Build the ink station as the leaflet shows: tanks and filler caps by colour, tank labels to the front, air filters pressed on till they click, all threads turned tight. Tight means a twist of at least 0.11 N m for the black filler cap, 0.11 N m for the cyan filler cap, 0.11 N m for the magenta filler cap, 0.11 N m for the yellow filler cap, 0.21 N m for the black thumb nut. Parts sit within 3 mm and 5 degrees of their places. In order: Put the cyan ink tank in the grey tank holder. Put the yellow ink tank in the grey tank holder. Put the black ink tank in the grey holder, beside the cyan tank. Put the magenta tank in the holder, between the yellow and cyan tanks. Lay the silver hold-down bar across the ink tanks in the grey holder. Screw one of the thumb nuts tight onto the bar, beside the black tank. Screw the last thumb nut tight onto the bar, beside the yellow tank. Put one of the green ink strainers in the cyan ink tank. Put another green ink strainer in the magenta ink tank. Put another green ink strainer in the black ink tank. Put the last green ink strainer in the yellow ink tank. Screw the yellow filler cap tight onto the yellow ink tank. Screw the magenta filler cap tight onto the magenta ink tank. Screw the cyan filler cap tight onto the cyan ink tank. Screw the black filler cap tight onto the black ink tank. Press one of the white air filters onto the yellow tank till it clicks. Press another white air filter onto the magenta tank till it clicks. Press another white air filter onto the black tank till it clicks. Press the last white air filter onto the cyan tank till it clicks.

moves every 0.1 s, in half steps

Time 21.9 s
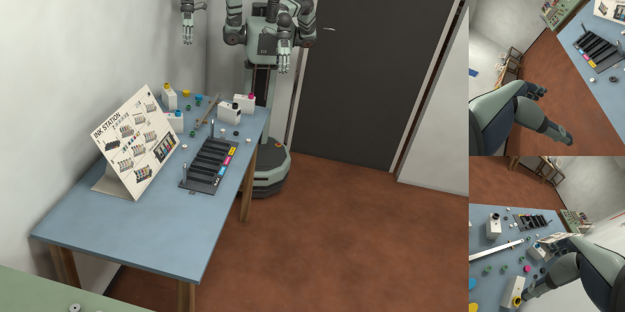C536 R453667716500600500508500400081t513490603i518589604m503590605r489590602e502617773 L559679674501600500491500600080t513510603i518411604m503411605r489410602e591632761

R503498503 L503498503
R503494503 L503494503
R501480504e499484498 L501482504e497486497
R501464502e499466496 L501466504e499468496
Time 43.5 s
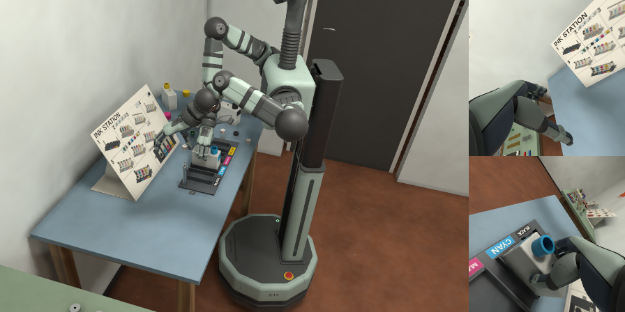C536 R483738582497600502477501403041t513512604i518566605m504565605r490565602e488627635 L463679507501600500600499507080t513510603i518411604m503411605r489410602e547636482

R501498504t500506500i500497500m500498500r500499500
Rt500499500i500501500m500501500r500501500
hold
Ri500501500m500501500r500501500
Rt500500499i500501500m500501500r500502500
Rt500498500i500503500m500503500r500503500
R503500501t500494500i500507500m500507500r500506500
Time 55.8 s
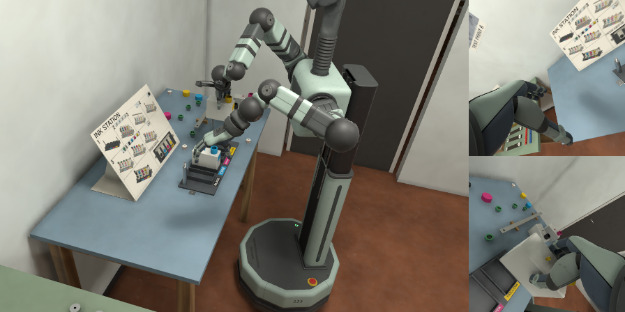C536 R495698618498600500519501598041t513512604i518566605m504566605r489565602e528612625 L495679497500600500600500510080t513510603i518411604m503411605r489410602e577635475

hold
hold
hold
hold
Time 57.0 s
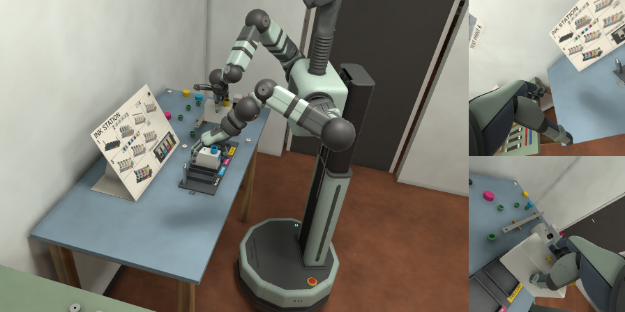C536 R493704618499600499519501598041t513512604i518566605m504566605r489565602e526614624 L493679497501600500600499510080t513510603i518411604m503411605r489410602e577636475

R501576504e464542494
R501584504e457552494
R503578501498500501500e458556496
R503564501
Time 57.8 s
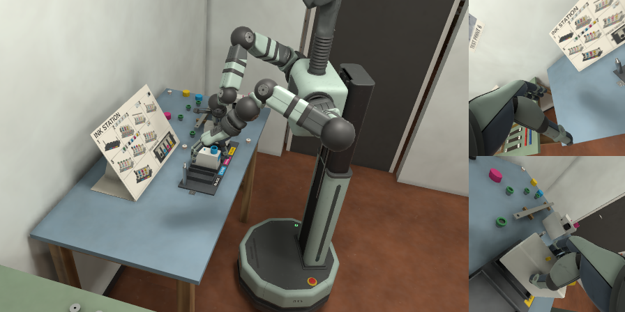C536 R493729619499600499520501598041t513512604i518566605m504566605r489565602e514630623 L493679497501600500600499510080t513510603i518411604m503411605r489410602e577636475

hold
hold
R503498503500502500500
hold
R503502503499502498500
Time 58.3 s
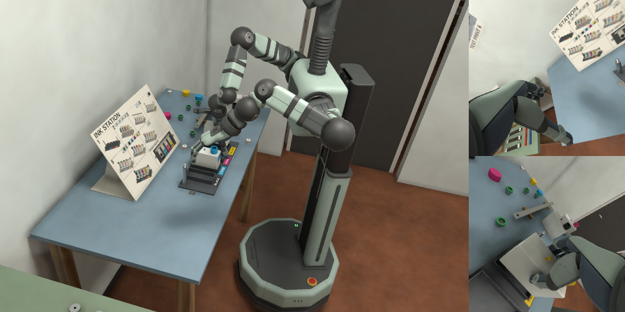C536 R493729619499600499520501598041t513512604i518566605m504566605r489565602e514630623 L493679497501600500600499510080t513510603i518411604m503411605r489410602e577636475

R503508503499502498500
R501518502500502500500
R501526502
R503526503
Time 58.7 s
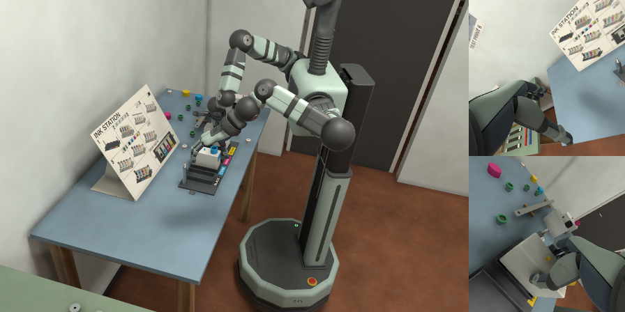C536 R493733619500600499522501598041t513512604i518566605m504566605r489565602e513633622 L493679497501600500600499510080t513510603i518411604m503411605r489410602e577636475

R503524503
R503518501
R503514501
R501508502
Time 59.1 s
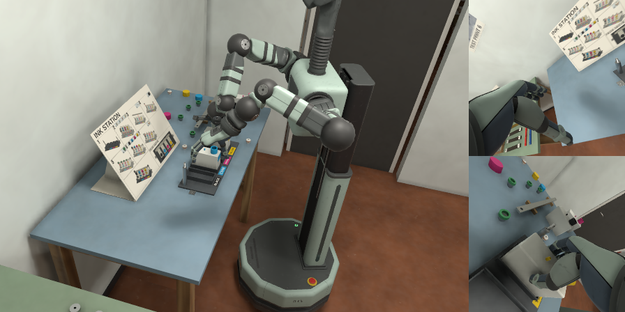C536 R493737619499600499522501598041t513512604i518566605m504566605r489565602e511637621 L493679497501600500600499510080t513510603i518411604m503411605r489410602e577636475

R501504502
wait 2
Rt500516498i499491499m500497500
R503498503t500505500i500497500m500499500r500499500
Rt500499500i500501500m500501500r500501500
hold
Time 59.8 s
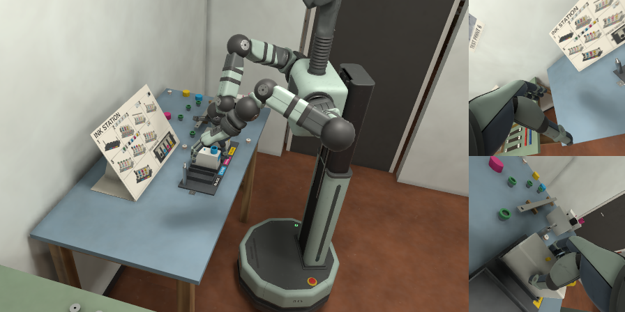C536 R493738619499600499522501598044t513510605i518567606m504567605r489566602e511637621 L493679497501600500600499510080t513510603i518411604m503411605r489410602e577636475

Ri500501500m500501500r500502500
Rt500500499i500501500m500501500
Rt500498500i500503500m500503500r500503500
Rt500494500i500506500m500506500r500506500
Ri500505500r500506500
R501496502t500497500i500503500m500503500
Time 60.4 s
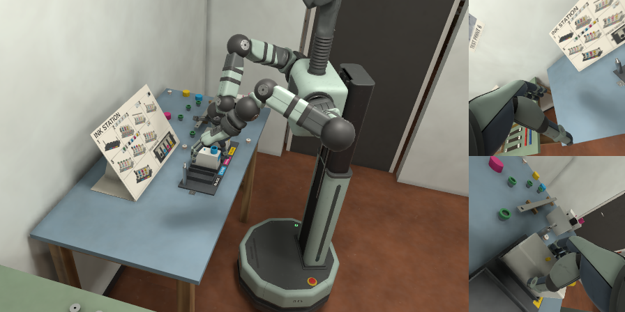C536 R493738619499600499522501598055t513505605i518573606m504572605r489572602e511637621 L493679497501600500600499510080t513510603i518411604m503411605r489410602e577636475

R501488502
R503474501t500498500i500502500m500503500r500503500
R503456503t500496500i500505500m500505500r500505500
R502440506
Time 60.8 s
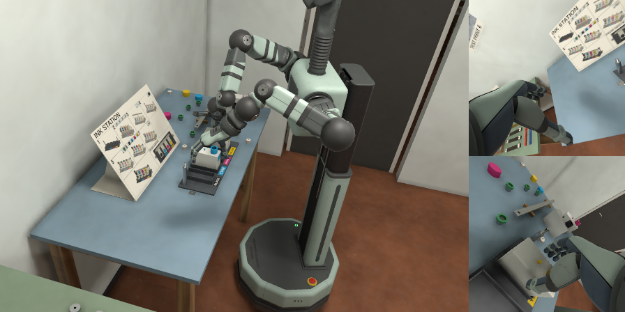C536 R493732619499600499522501598059t513503605i518575606m504575605r489575602e513633622 L492679497501600500600499510080t513510603i518411604m503411605r489410602e577636475

R493434511500496500500
R483442519500488500500
R468460535500476500500
R453476551500466500500
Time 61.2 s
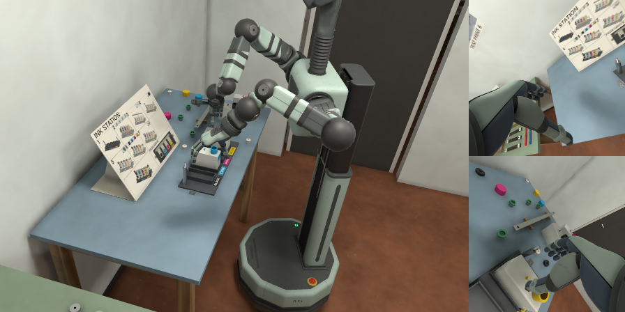C536 R487719624499600499508501600064t513501605i518578606m504577605r489578602e517623626 L493679497501600500600499510080t513510603i518411604m503411605r489410602e577636475

R439490565500456500500
R431496574500448500500
R432500576500440500500
R436500575501436502500
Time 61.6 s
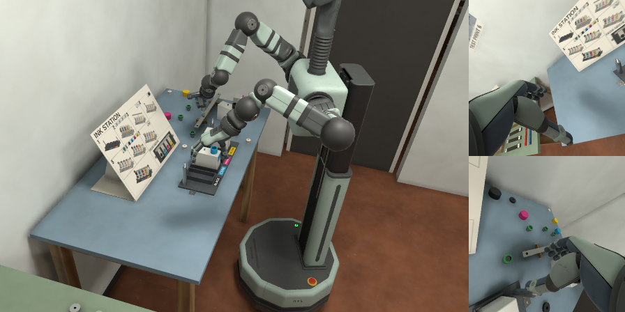C536 R472719640500600500467500594064t513501605i518578606m504577605r489578602e517619634 L492679497501600500600499510080t513510603i518411604m503411605r489410602e577636475

R443498572501436502500
R450498567498436501500
R461498561498434501500
R472500557499434503500
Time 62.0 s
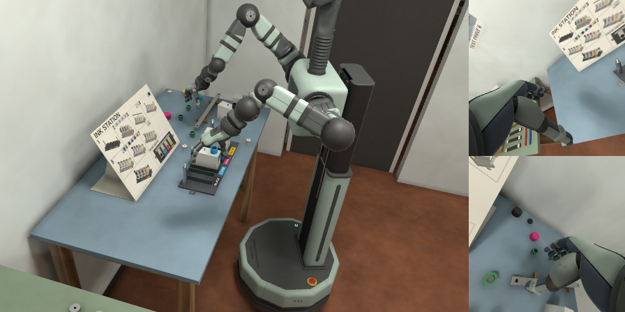C536 R462719654500600500426500567064t513501605i518578606m504577605r489578602e518616649 L492679497501600500600499510080t513510603i518411604m503411605r489410602e577636475

R485500552499434503500
R496500546500434500500
R509498542500434500500
R521498539500434500500
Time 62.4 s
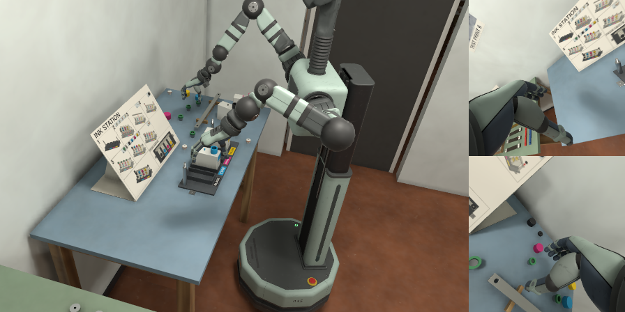C536 R461719664500600500403500523064t513501605i518578606m504577605r489578602e524614670 L492679497501600500600499510080t513510603i518411604m503411605r489410602e577636475

R533498537498434501500
R545500535498434501500
R554500531501434502500
R564498530501434502500
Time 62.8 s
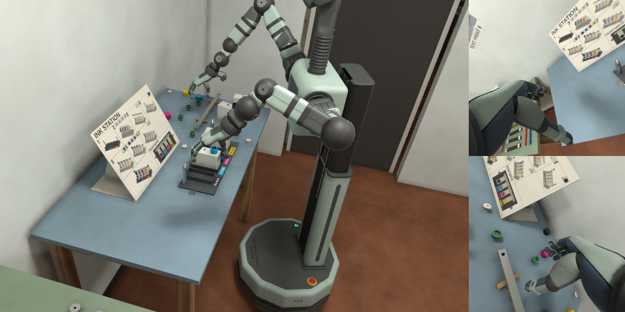C536 R472719672500600500403500474064t513501605i518578606m504577605r489578602e536616690 L493679498501600500600499510080t513510603i518411604m503411605r489410602e577636475

R577498529500434500500
R587500528500434500500e549498529
R595500527500434500500e525484497
R597502526500438500500e501478478
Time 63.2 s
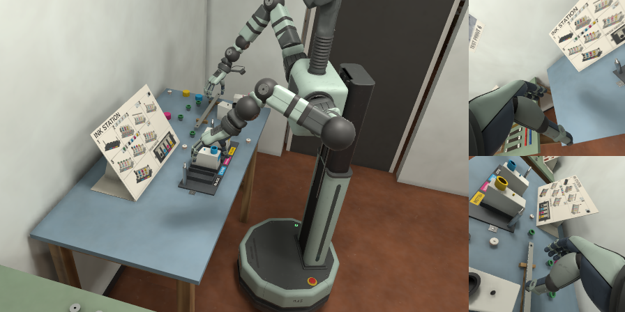C536 R491719678499600500428499431064t513501605i518578606m504577605r489578602e547615697 L493679498501600500600499510080t513510603i518411604m503411605r489410602e577636475

R587510523500448500500e483488476
R571520521501458497500e469500479
R550522516501472497500e465508485
R529518509500484500500e469510490
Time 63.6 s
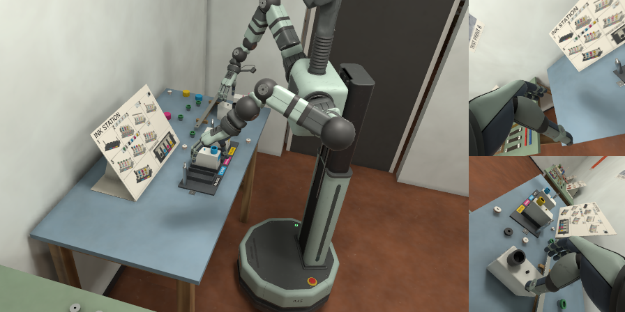C536 R505723681500600500449500414064t513501605i518578606m504577605r489578602e542614692 L492679498501600500600499510080t513510603i518411604m503411605r489410602e577636475

R515510505e481508494
Re493504498
hold
hold
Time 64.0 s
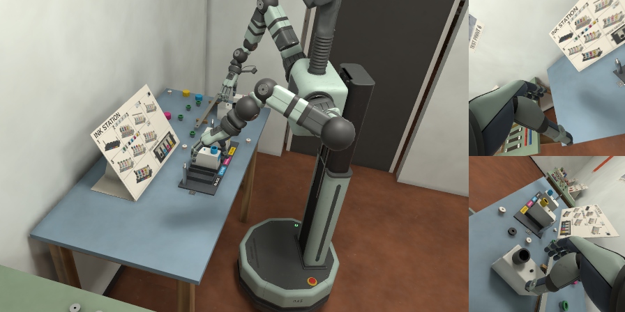C536 R506724682500600500451500413064t513501605i518578606m504577605r489578602e540615692 L493679498501600500600499510080t513510603i518411604m503411605r489410602e577636475

hold
hold
R501500497
hold
hold
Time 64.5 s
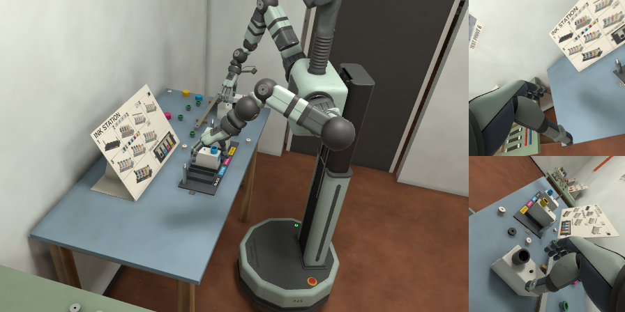C536 R506724682500600500451500413064t513501605i518578606m504577605r489578602e540615692 L492679498501600500600499510080t513510603i518411604m503411605r489410602e577636475

R503510501
R503526501
R503546501
R503558501t500502500i500499500m500498500r500499500
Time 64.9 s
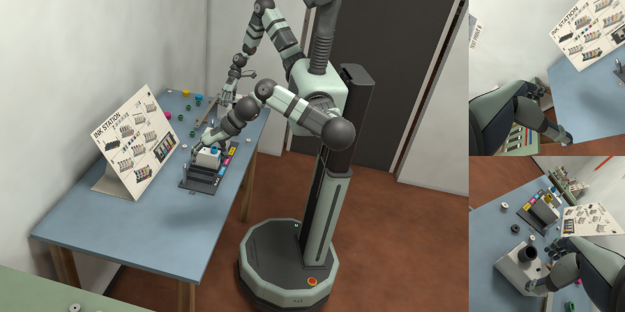C536 R506730682500600500451500413064t513501605i518578606m504577605r489578602e537619694 L493679497501600500600499510080t513510603i518411604m503411605r489410602e577636475

R503554501t500505500i500496500m500495500r500495500
R503542501t500509500i500492500m500492500r500492500
R503526501t500511500i500490500m500490500r500490500
R502514499t500510500i500489500r500490500
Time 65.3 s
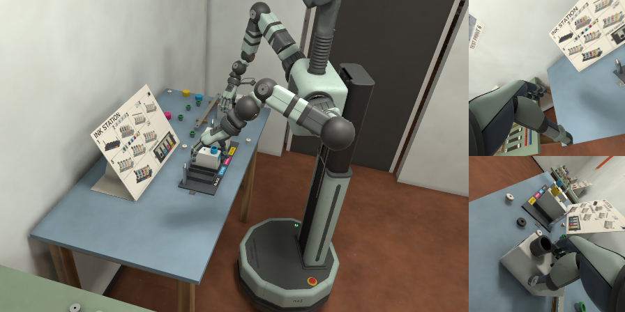C536 R506740682500600500451500413046t513510605i518569606m504569605r489569602e533627698 L492679498501600500600499510080t513510603i518411604m503411605r489410602e577636475

Rt500504500i500496500m500495500r500495500
Rt500499500i500500499m499500500r500495500
Rt501513498i500494499m500497499r500498500
Rt502527494i499486498m500493498r500497499
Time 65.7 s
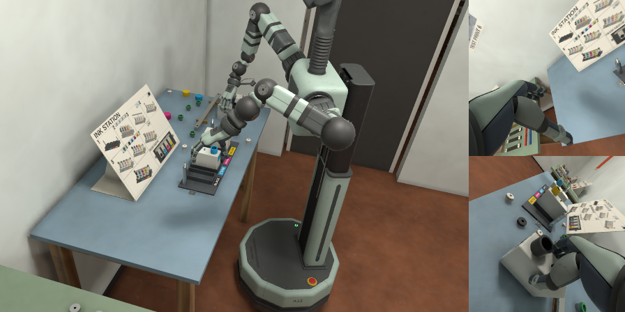C536 R506741682500600500451500413043t513511605i518567605m503567605r489565603e533628699 L493679498501600500600499510080t513510603i518411604m503411605r489410602e577636475

Rt503536489i499481496m500490497r501495499
hold
Rt502534489i500479495m500488497
Rt501532490i500480496
Rt501528492i500482497m501490498r500496499
Rt500524494i500485498m501492499
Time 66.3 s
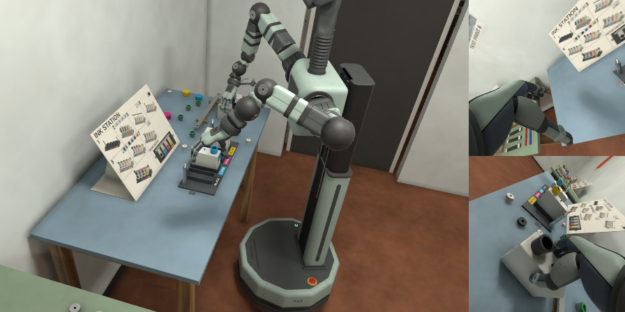C536 R506741682500600500451500413040t514513605i517566605m503566605r489565602e533628699 L493679498501600500600499510080t513510603i518411604m503411605r489410602e577636475

Rt499518496i500489498m500494499r500498500
R503492501t499515497i500490499
R502478499t499514498i500491499m500495499
R498458490502498499500t499513498i500492499r500498500
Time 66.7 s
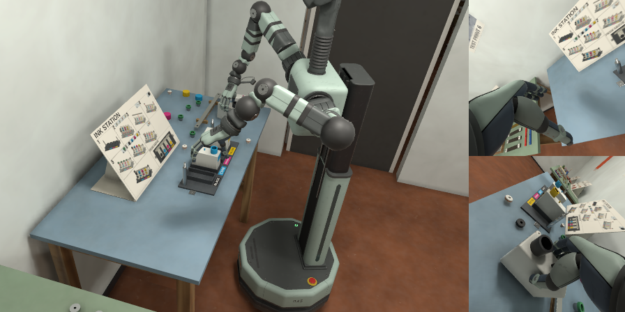C536 R506737682500600500451500413041t513512604i517566605m503566605r489565602e534626698 L492679498501600500600499510080t513510603i518411604m503411605r489410602e577636475

R496440478t500517497i500491499
R494428460500496500500t500522496i500489498m500494499r500497499
R490420444t501525494i500487497m500492498
R488422432500494500500t501526494i500486497
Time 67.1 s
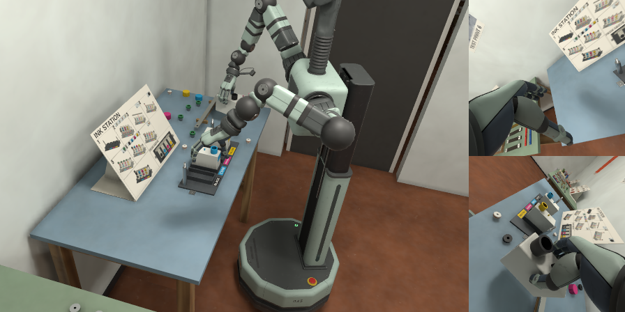C536 R503721672500600501453501412041t513512604i518566605m503565605r489565602e537613688 L493679498501600500600499510080t513510603i518411604m503411605r489410602e577636475

R485428424500492500500
R485430423500494500500e519454429
R485432423500494500500e516458422
R484432421498494501500t501524495i500487498e518464427
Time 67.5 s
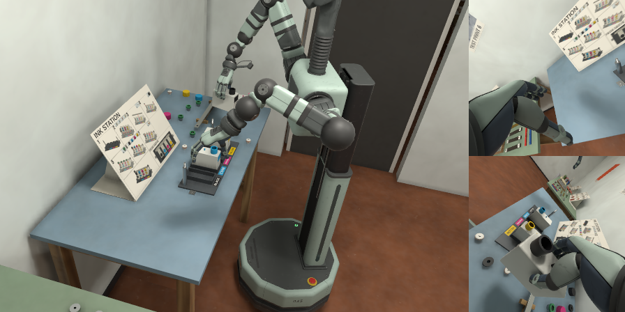C536 R499706654499600501458501409041t513512604i518565605m503565605r489565602e542602671 L492679498501600500600499510080t513510603i518411604m503411605r489410602e577636475

R483436419498494501500t501523495i500488498m500493499
R484446414500494500500t501522496
R482456411500492500500t500521496m500494499r500498500
R478472406498492501500i500489499
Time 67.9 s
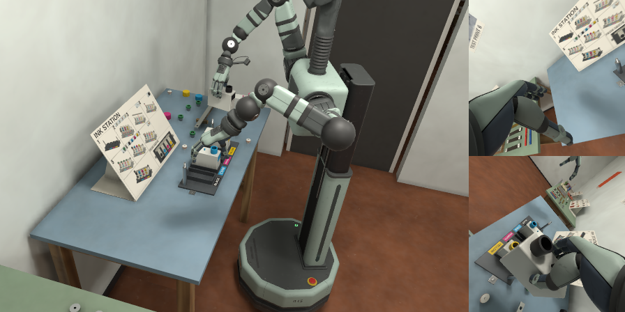C536 R495695634499600501463500407041t513512605i518565605m503565605r489565602e547596658 L493679497501600500600499510080t513510603i518411604m503411605r489410602e577636475

R477488402498492501500t500520496
R479496401500492500500
R479498401500492500500
R481498401498492501500t501519496i499490498
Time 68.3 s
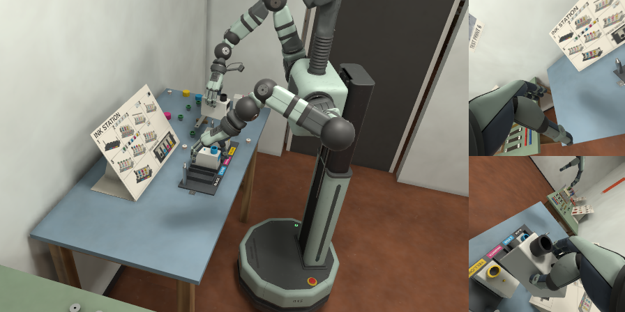C536 R489694611500600501469501405041t513512604i518566606m503565605r489565602e543597646 L492679497501600500600499510080t513510603i518411604m503411605r489410602e577636475

R481498401498492501500e475518460
R480498403498492501500
R478498404498492501500t501521496i500489498
R479502401498492501500t501523495i500488498m501493498
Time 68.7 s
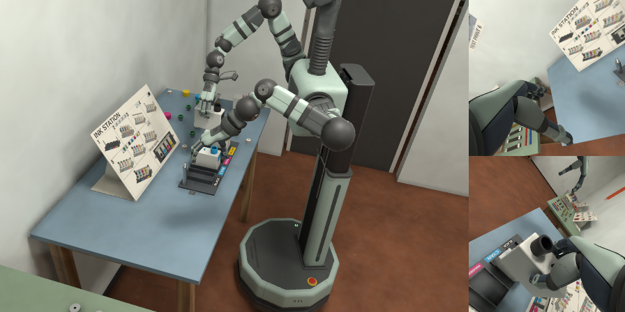C536 R484693589500600500475500403041t513512604i517566605m503565605r489565602e537602636 L493679497501600500600499510080t513510603i518411604m503411605r489410602e577636475

R479508401499492503500
R482524409501492502500e456538467
R484540416500494500500e447548477
R486560437498496501500e446554479
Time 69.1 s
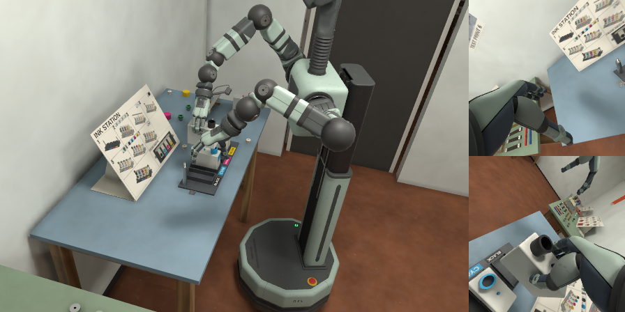C536 R479701568500600501480501402041t513512604i517566605m504565605r489565602e529610628 L493679497501600500600499510080t513510603i518411604m503411605r489410602e577636475

R491576458e447560483
R497582480499498503500e449558495
R500584494e456556495
R503576501e462552495
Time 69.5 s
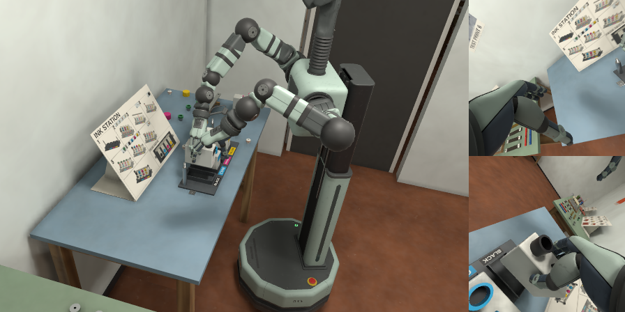C536 R478720564499600501481500402041t513512604i517566605m504565605r489565602e518622625 L492679497501600500600499510080t513510603i518411604m503411605r489410602e577636475

R503564503e467548502
R501542504e476536504
R501524504
R503510503
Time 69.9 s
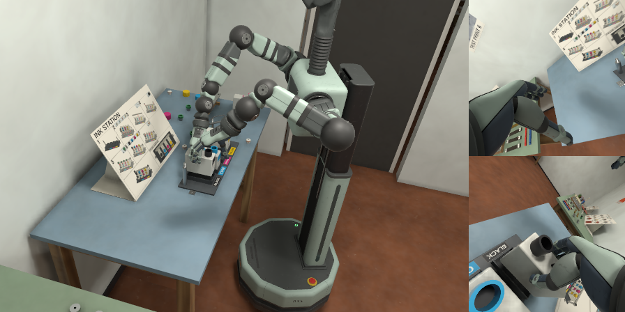C536 R478728564499600500481500402041t513512604i517566605m504565605r489565602e513630626 L492679497501600500600499510080t513510603i518411604m503411605r489410602e577636475

hold
hold
hold
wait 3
R501496504
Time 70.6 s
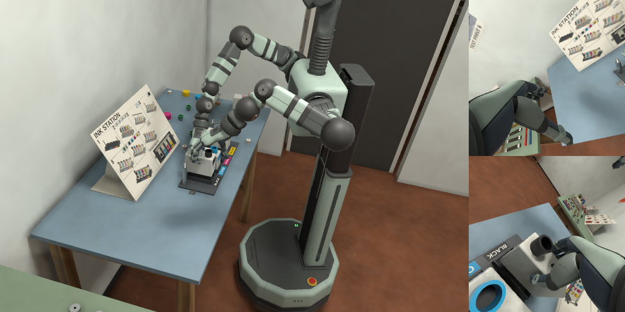C536 R478729564499600501481500402041t513512604i517566605m504565605r489565602e513630626 L492679497501600500600499510080t513510603i518411604m503411605r489410602e577636475

hold
hold
hold
R503498501499502498500
R503500501
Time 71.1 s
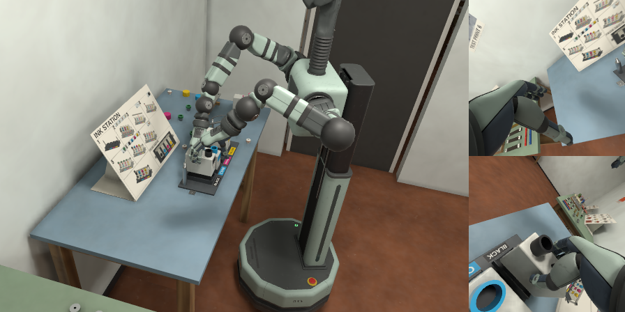C536 R478728564500600500480500402041t513512604i517566605m504565605r489565602e513630626 L493679497501600500600499510080t513510603i518411604m503411605r489410602e577636475

R503504503497504499500
R503508503
R503516503
R501524502
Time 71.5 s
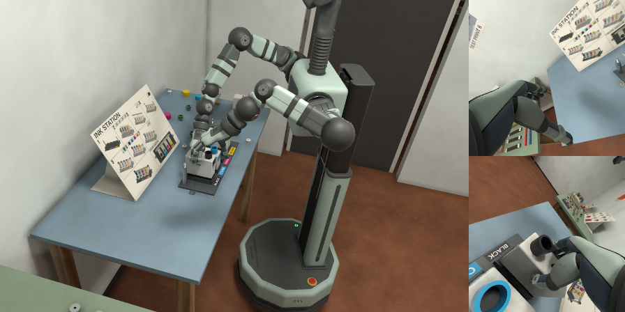C536 R478732564500600499478499402041t513512604i517566605m504565605r489565602e512632626 L493679497501600500600499510080t513510603i518411604m503411605r489410602e577636475

R503526501
R503524501
R501520502
R501514502
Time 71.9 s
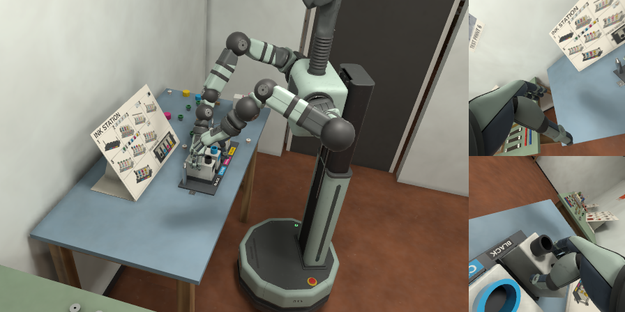C536 R478737564500600499478499402041t513512604i517566605m504565605r489565602e510636625 L492679497501600500600499510080t513510603i518411604m503411605r489410602e577636475

R503508503
R503504503
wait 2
Rt500511498i500494499m500497499r500499500
Rt500499500i500499500m500499500r500499500
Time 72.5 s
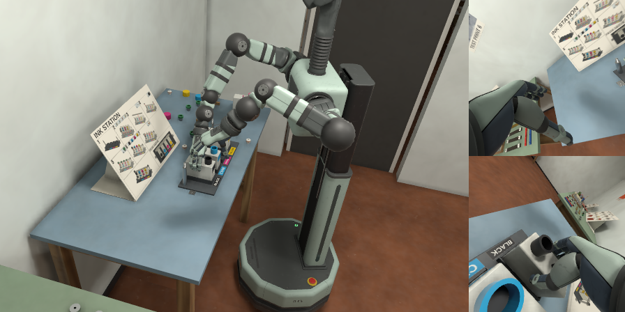C536 R478738564500600499478499402041t513512604i517566605m503566605r489565602e510637625 L493679497501600500600499510080t513510603i518411604m503411605r489410602e577636475

R501498504i500501500m500501500r500501500
hold
Rt500501500i500501500m500501500r500502500
Rt500499500i500501500m500502500r500502500
Rt500495500i500505500m500505500r500506500
Rt500494500i500507500m500506500r500506500
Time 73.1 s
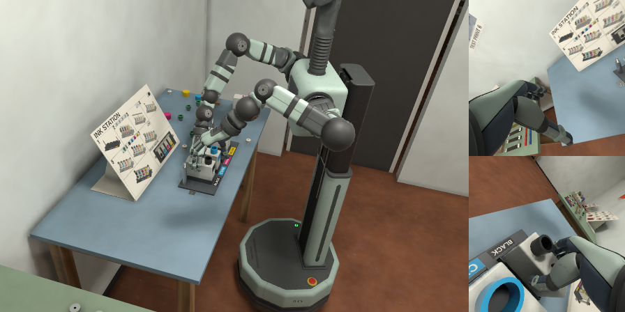C536 R478738564500600499478499402046t513510604i517568605m503568605r489567602e510637625 L493679497501600500600499510080t513510603i518411604m503411605r489410602e577636475

Rt500496500i500505500m500504500
R503494501t500499500i500501500
R503486501
R503470503t500498500i500502500m500503500r501504500
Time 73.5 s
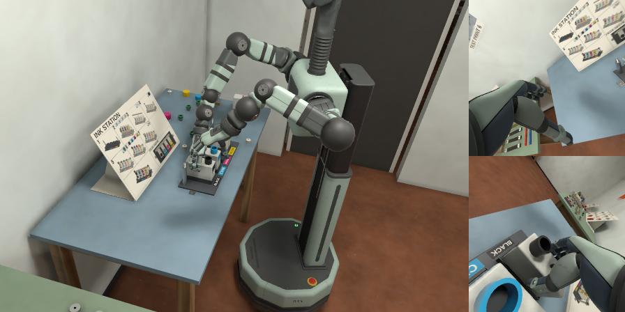C536 R478736564500600499478499402055t513505604i517573605m503572605r489573602e510636625 L492679497501600500600499510080t513510603i518411604m503411605r489410602e577636475

R502450506t500496500i500505500m500505500r501505500
R502432516
R504422535500496500500
R505426556500492500500
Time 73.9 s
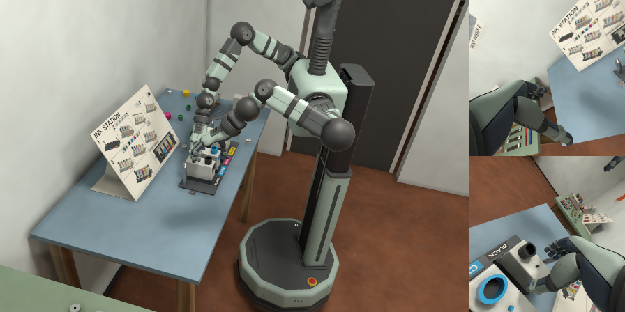C536 R478723568500600499479499402063t513502604i517578605m503577605r490577602e514625629 L493679497501600500600499510080t513510603i518411604m503411605r489410602e577636475

R504440582500490500500
R506462598500488500500
R506480604500486500500
R505494607500486500500
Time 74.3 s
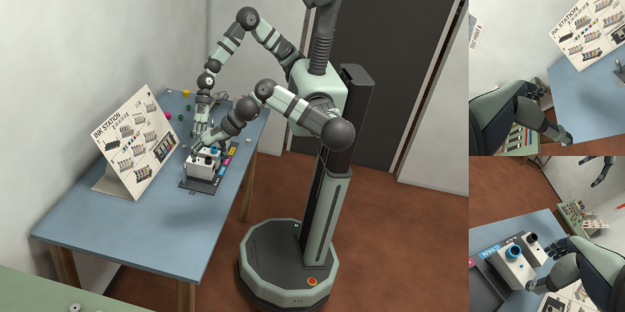C536 R479714588499600499488499401063t513502604i517578605m503577605r490578602e518616644 L493679497501600500600499510080t513510603i518411604m503411605r489410602e577636475

R506498609500486500500
R507500608500486500500
R507500608502486499500
R506498609502486499500
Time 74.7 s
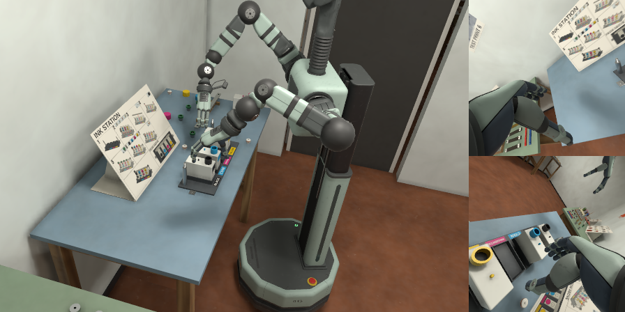C536 R480714611499600500499500400063t513502604i517578605m503577605r490578602e520615657 L493679497501600500600499510080t513510603i518411604m503411605r489410602e577636475

R506498609500486500500
R506500609500486500500
R506500609500486500500
R507500608500486500500
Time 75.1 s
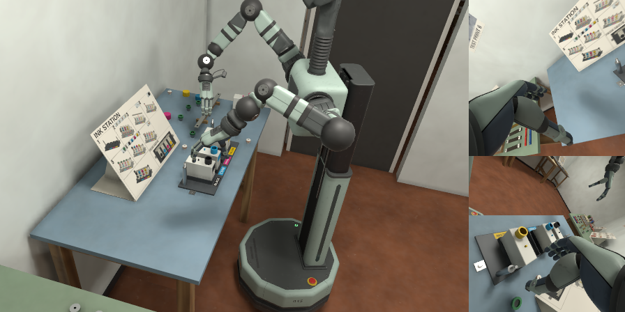C536 R482714635499600499510500400063t513502604i517578605m503577605r490578602e522615669 L493679497501600500600499510080t513510603i518411604m503411605r489410602e577636475

R507500608502488499500
R505500602502488499500
R505500590500488500500
R505500571500490500500
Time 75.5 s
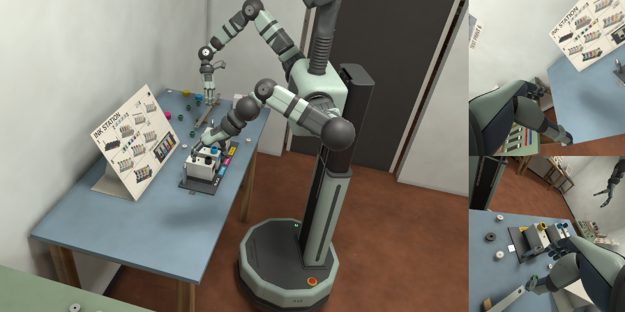C536 R483714655499600500518500402063t513502604i517578605m503577605r490578602e524618678 L493679498501600500600499510080t513510603i518411604m503411605r489410602e577636475

R504500547
R503500526500498500500
hold
hold
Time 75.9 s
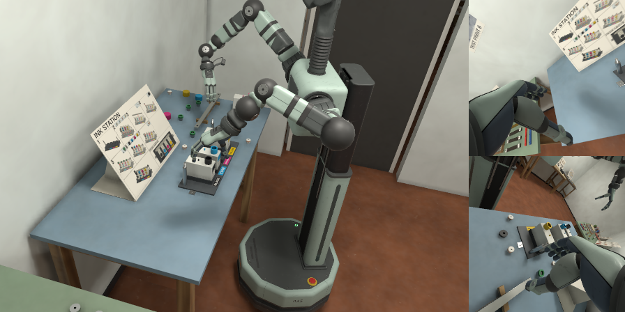C536 R483714665499600499522500402063t513502604i517578605m503577605r490578602e525619681 L493679498501600500600499510080t513510603i518411604m503411605r489410602e577636475

hold
hold
hold
R502500499
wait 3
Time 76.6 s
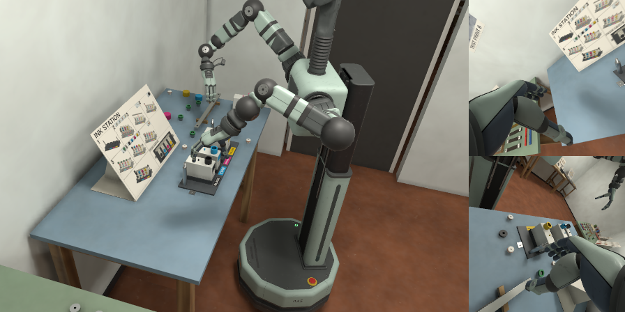C536 R483715664500600500522500402063t513502604i517578605m503577605r490578602e525619681 L493679498501600500600499510080t513510603i518411604m503411605r489410602e577636475

B498499492
B495496477
B492493460
B489491447
